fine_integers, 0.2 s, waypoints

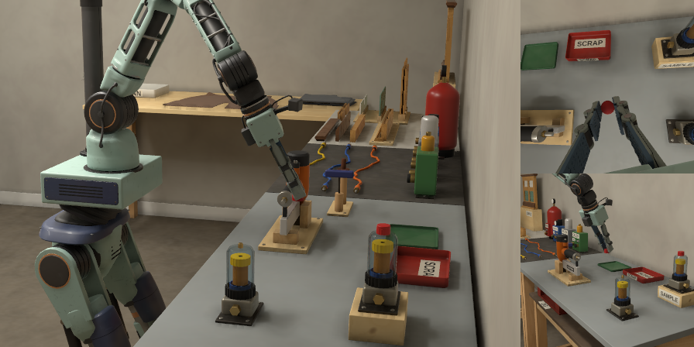R 545 -200 204, 44 12 -89, 25 -97 0, 24. Camera 877 -1858 636, -23 94 -23, 97 24 1
54541,-19978,20373,-29719,-3850,-7165,2401

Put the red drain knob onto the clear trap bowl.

52947,-25422,20460,-29882,-3232,-7213,1930
